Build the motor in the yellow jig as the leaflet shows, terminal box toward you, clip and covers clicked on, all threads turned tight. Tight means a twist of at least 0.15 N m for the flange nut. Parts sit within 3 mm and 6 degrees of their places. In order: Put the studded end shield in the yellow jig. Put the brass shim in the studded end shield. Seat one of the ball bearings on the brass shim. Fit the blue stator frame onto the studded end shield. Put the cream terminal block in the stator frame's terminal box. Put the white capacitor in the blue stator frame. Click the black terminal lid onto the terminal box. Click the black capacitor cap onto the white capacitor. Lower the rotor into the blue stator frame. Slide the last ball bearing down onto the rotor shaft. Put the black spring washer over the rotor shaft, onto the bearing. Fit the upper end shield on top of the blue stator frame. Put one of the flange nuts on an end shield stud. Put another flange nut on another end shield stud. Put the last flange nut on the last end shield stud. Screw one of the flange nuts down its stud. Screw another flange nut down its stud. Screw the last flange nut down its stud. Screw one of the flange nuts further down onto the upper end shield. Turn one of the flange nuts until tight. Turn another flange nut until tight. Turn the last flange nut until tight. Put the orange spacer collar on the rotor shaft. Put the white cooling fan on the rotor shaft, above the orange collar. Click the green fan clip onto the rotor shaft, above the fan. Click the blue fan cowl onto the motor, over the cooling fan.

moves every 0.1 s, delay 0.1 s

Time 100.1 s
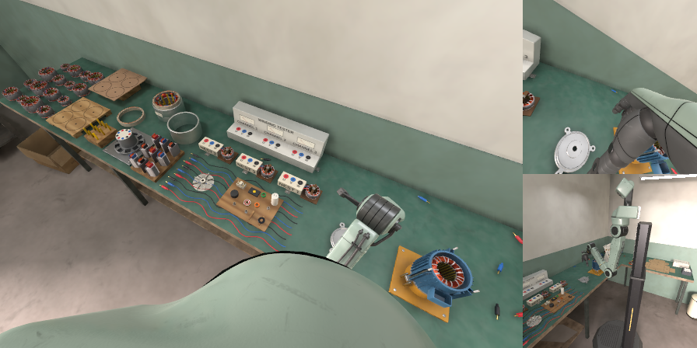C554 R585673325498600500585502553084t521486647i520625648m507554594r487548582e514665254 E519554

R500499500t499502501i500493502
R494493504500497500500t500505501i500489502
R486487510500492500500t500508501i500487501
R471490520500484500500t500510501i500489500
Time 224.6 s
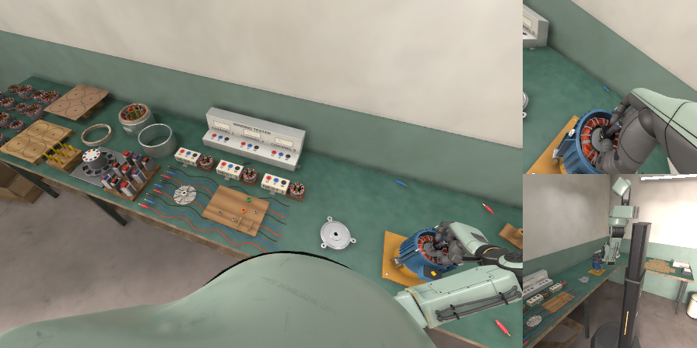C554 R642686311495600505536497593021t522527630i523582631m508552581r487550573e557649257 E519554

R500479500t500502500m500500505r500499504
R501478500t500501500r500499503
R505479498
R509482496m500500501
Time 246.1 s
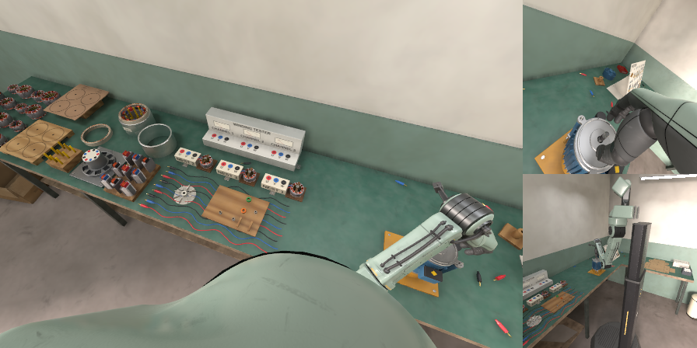C554 R640671311500600507600500494062t520519649i527598651m505602650r484604646e544655266 E519554

Rt500487500i500511500m500510500r500510500
Rt500490500i500510500m500509500r500510500
Ri500506500
Rt500497500m500503500
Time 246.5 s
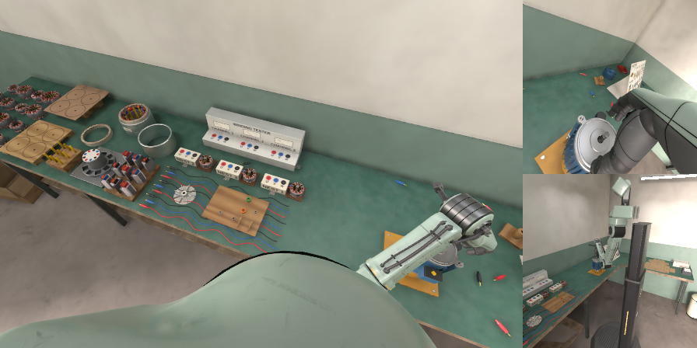C554 R640671311500600507600500494093t519500649i527613650m505612650r484613646e543655266 E519554

hold
Rt500499500i499501500m500498500
Rt500497500i497504500m500477495r500486499
Rt500494500i495507500m501453477r500458488
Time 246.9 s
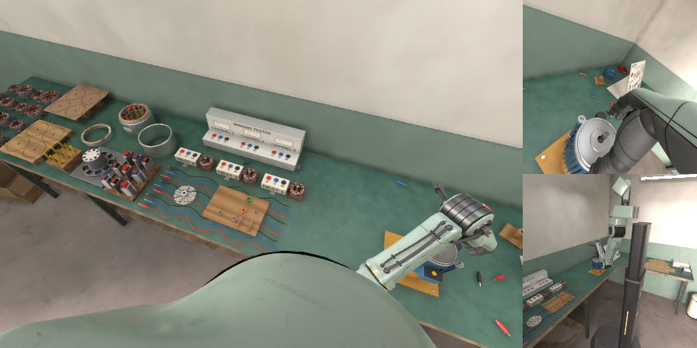C554 R640671311500600507600500494099t519497649i527615650m505615650r484616645e543655266 E519554

Rt500492499i494508499m502445451r501439460
Rt500494499m502463448r503450444
Rr502476450
hold
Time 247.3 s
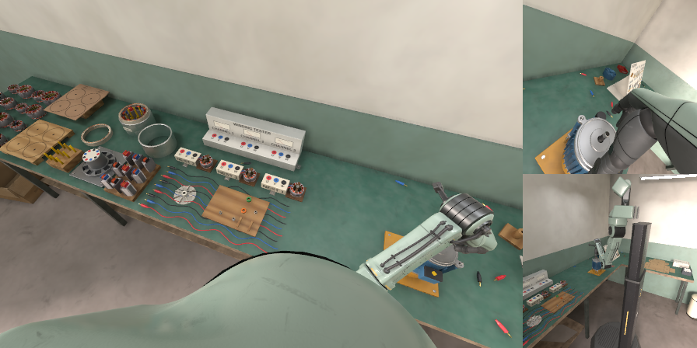C554 R640671311500600507600500494081t519489648i521624649m507555604r485553608e544655266 E519554

Rm500499496
Ri499499500r500500497
R494494502500498500500t500503501i499495501
R487487505500495500500t500507501i499493500
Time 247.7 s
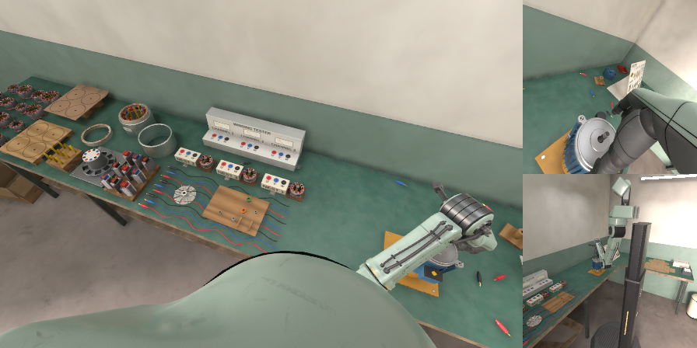C554 R640671311500600507600500494080t519487648i520622649m508552590r486548581e544655266 E519554

R471489511500489499500t500510501i500493500
R454495516500483499500t500511500i500494499
R445499519499479499500t500510500i500493500
R442500521499477500500t500510500i500491500
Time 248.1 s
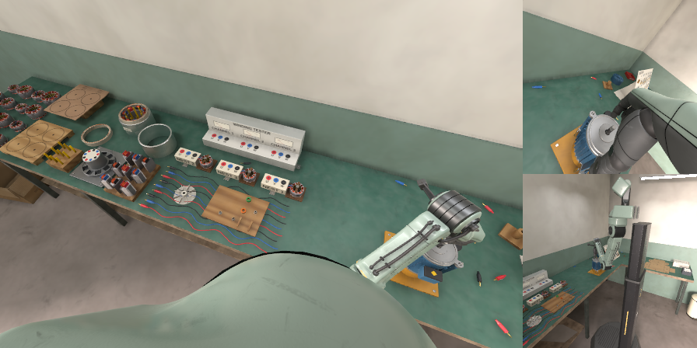C554 R627667315500600507600499510064t519498649i519611650m507552590r486548580e537658265 E519554

R441501522499477500500t500510499i500490495
R441501522500477500500t500510494i500491492
R441500521500477500500t501511488i501492487
R441500521500477500500t502510484i502492485
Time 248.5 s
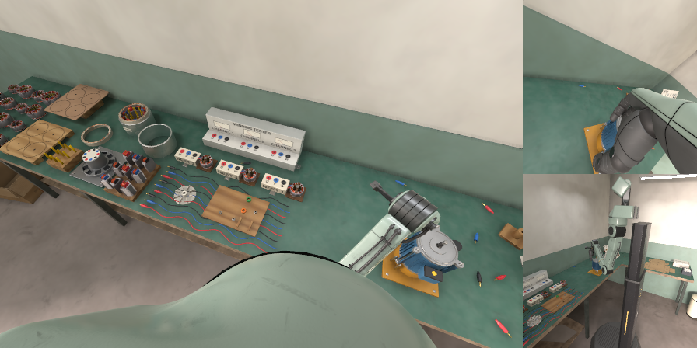C554 R602667325500600505590498543045t520511647i519598646m507552590r486548580e524662260 E519554

R441500522500477501500t501507487i502491488
R441500521499477501500t501506491i502491494
R442501521500477500500t501508496i502490499
R442502522500477500500t501510498i501489500
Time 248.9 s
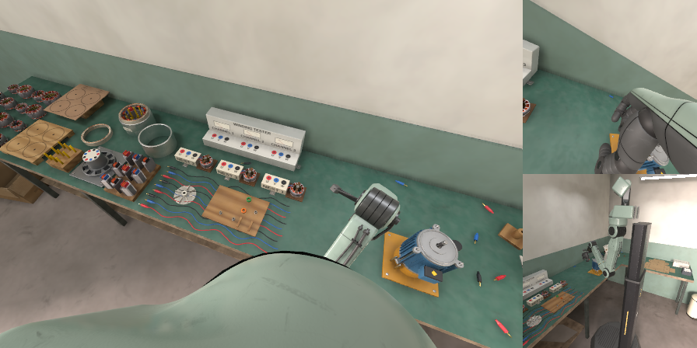C554 R576667334500600504571497571028t521522631i522587631m507552590r486548580e515664256 E519554

R443509521500478500500i500495500
R446519519500479501500t500505500i500496500
R449530518501480501500t500505500
R453537517501482501500t500498499i501496498r500500499
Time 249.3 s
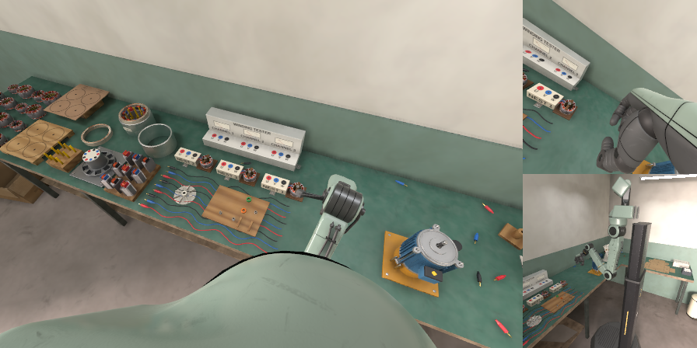C554 R552671343500600503544497590014t522532629i523578631m507552589r486548580e509665251 E519554

R455540516501483500500t500497500i500499500
R456541516501483500500t500499500
R455542516501483501500t500504501
R455542516501483501500t500505500
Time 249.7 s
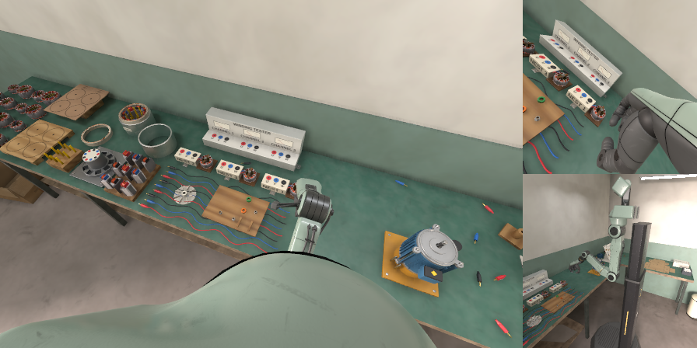C554 R532688350500600503519497598013t522531629i523576631m507552589r486548579e504666244 E519554

R455541516501483500500t501505498i501494497m500500499r500500499
R455541516501483500500t500499500i500500499r501500500
R456540516501483500500t500499500i500501500m500501500r500500501
R458539515501483500500t500500501
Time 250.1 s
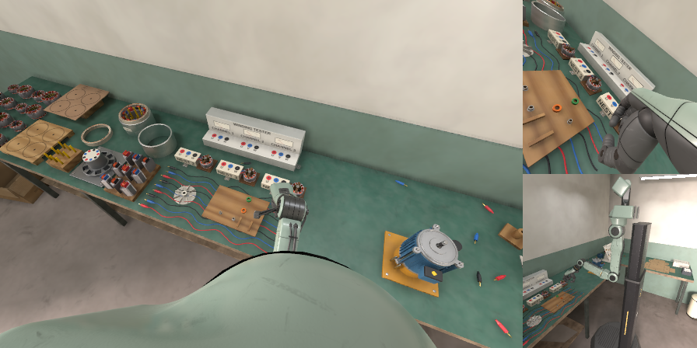C554 R512706357499600503493497600007t523537628i524574629m508552589r487548579e504666243 E519554

R467534511501487501500t500501500
R481528507501493501500
R492518503501497500500
R497506501
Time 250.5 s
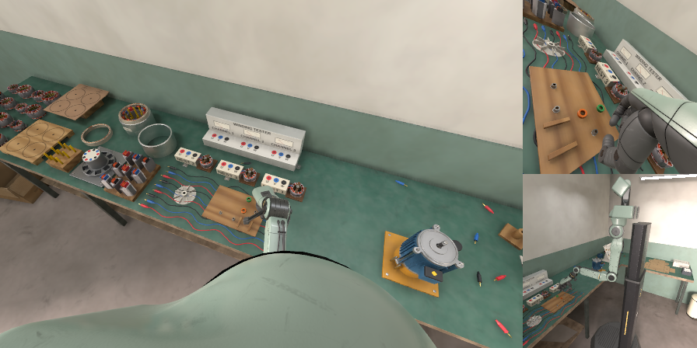C554 R498720362499600503474497597009t522536629i524576630m508553589r486548580e504666247 E519554

hold
R500500500
hold
R496507499500499501500
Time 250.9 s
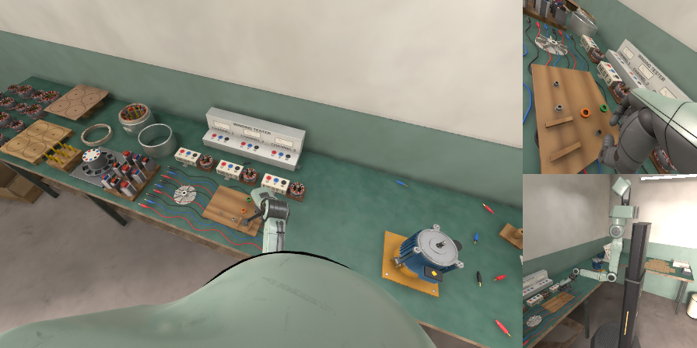C554 R497722362499600504473496596009t522536629i524576630m508553589r486548580e504666247 E519554

R491515498500498501500
R491518498
R496516499
R499510500
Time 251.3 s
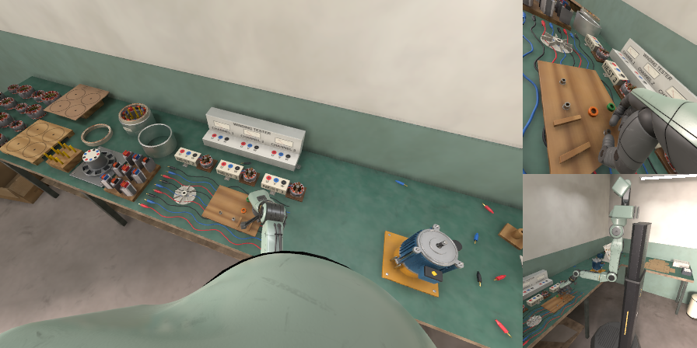C554 R494728362498600503472496596009t522536629i524576630m508553589r486548580e504666247 E519554

R500504500
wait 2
Rt500502500i500498500
Rt500504500i500495500
hold
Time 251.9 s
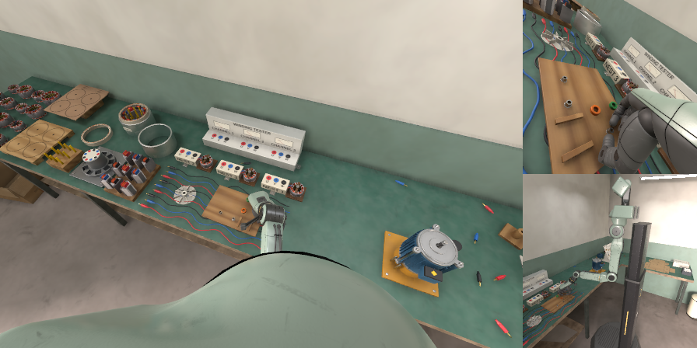C554 R494729362498600504472496596009t522537628i524576630m508553589r486548580e504666247 E519554

Rt500503501i501496501
Ri501496501
Ri501496501
Rt500503500i500495500
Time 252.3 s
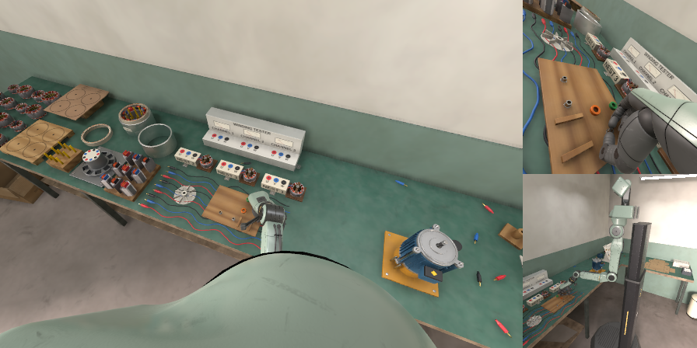C554 R494729362498600504472496596002t522540629i525571631m508553589r486548580e504666247 E519554

Rt500504500i500495500
Rt500501499i500499499r500500499
Ri500499499m500500497r500500497
Rm500500496r500500496
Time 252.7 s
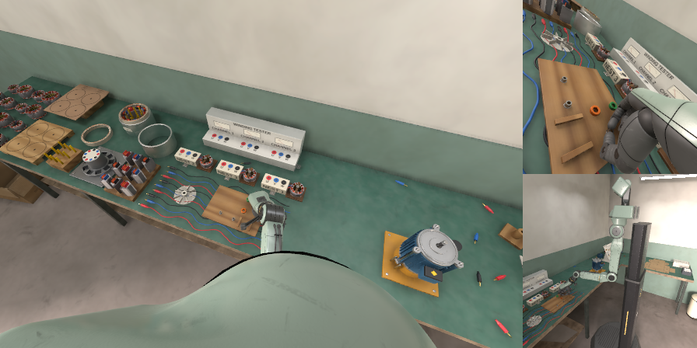C554 R494729362498600504472496596000t522541629i525568631m508553589r486548580e504666247 E519554

Rt500502499i500497499
Rt500502500m500500496r500500497
hold
Rm500500497r500501498
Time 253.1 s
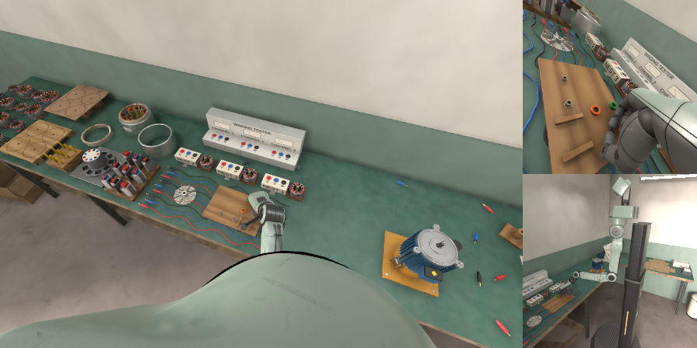C554 R494730362498600504472496596000t522541628i525568630m508553585r486548576e504666247 E519554

hold
hold
R500501499
hold
R500500500
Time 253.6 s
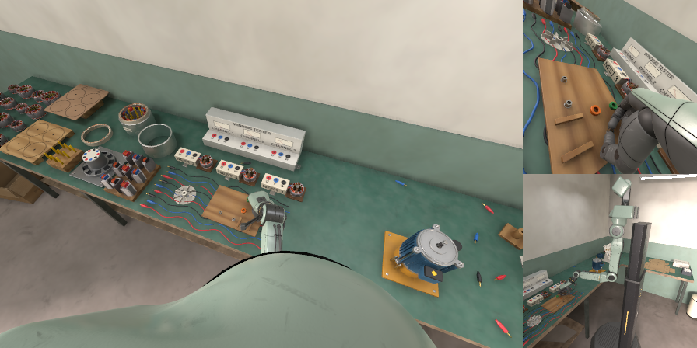C554 R494729362498600504472496596000t522541628i525568630m508553582r486549574e504666247 E519554

hold
hold
R504488499500501500500
R511474497500503500500
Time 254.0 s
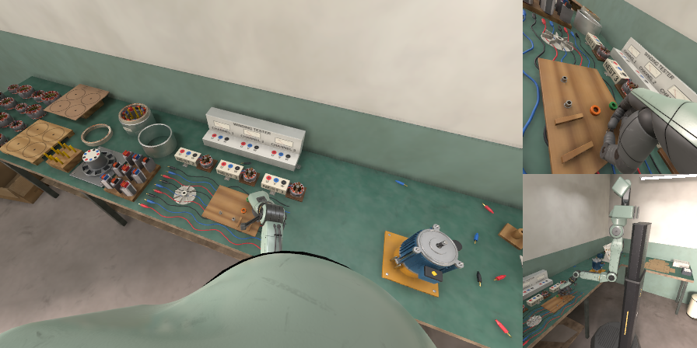C554 R494729362498600504472496596000t522541628i525568630m508553582r486549574e504666247 E519554

R526466494500507500500
R541463490500511500500
R548461489500513500500
R549461489499514500500
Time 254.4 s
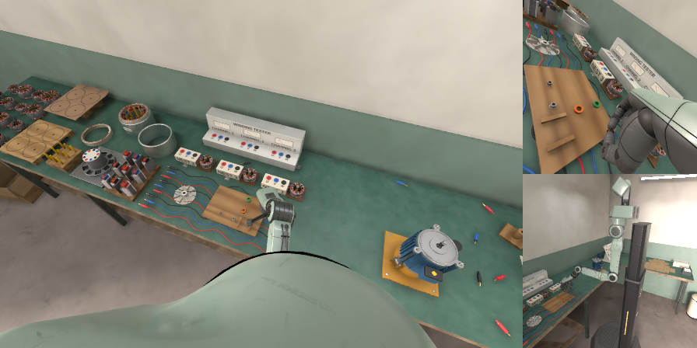C554 R505716359498600504482496598000t522541629i525567630m508553582r486549574e504666243 E519554

R549462489499514500500
R550462489499514499500
R550461488499514499500
R550461488499514499500
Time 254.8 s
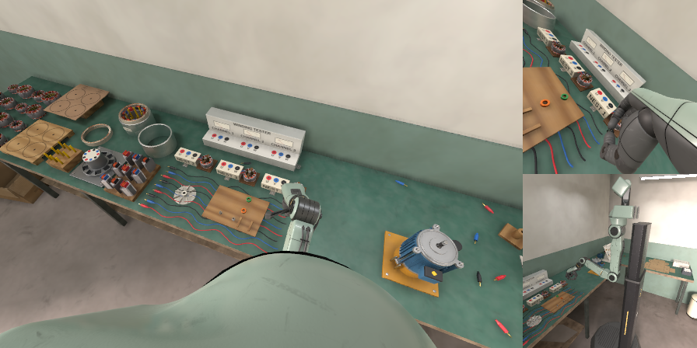C554 R527699354499600504503496600000t522541629i525567630m508553582r486549574e504666243 E519554

R551463489499515499500
R553466489499515499500
R556472488499516499500
R558478487499517500500
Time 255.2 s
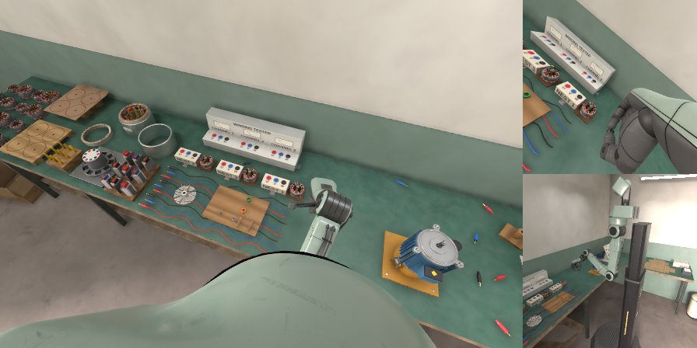C554 R549683349500600504524496597000t522541629i525567630m508553582r486549574e508665250 E519554

R560485486500517500500
R563491486500517499500
R563496486499518499500
R563498486499518499500
